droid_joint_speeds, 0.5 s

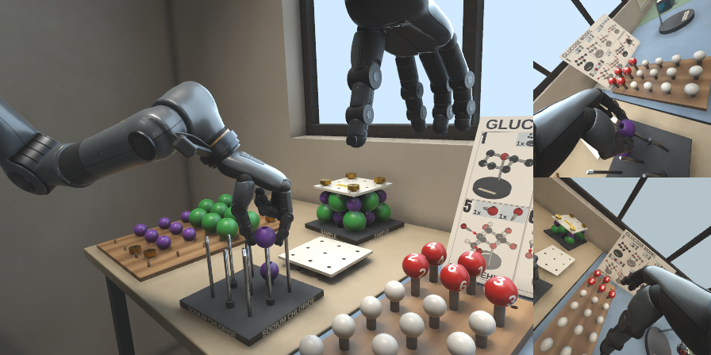R joints -5 135 -15 134 65 -21 72, 502 -340 293, 0 0 -100, 100 0 0, 96, tips 17 -13 122, 29 106 123, 6 107 125, -18 107 121. L joints 32 13 -59 102 10 -75 42, 491 -119 126, -1 0 -100, -85 52 1, 14, tips 17 -23 123, 25 -62 125, 6 -45 64, -14 -42 57. Torso joints 735. Base. Camera 174 -570 329, 57 80 -20, 80 -59 -8

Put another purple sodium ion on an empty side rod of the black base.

[0.00, 0.00, 0.00, 0.00, 0.00, 0.00, 0.00, 0.00, 0.000, 0.000, 0.000, 0.000, 0.000, 0.000, 0.000, 0.000, 0.000, 0.000, 0.000, 0.000, -0.02, 0.00, -0.01, -0.01, -0.01, 0.03, 0.00, 1.00, 0.000, 0.000, 0.000, 0.000, 0.000, 0.000, 0.000, 0.000, 0.000, 0.000, 0.000, 0.000, 0.000, 0.000, 0.000, 0.000]
